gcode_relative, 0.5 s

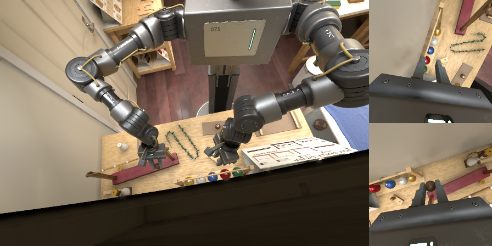R 603 -306 317, 46 3 -89, 16 -99 5, 24. L 569 -36 383, 28 -24 -93, -91 -37 -18, 26. Base. Camera 700 -60 1104, -36 -16 -92, -9 99 -14

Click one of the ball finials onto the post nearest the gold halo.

T1 G91 G1 X28.3 Y-107.3 Z43.5 A1.8 B0.8 C-13.6 S0.3
